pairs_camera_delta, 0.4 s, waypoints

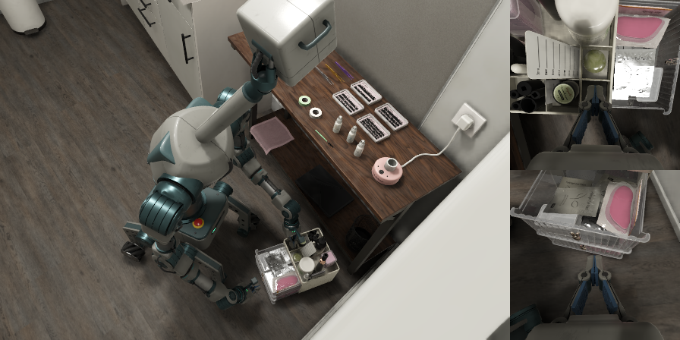R 9 525 1628, 56 5 82, 58 69 -44, 0. L 174 342 1681, 10 80 59, -93 28 -22, 0. Base. Camera 1772, 3 -55 -84

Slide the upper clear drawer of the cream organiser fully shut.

R: position x=+0 y=+0 z=+0 | L: position x=+0 y=+5 z=+8
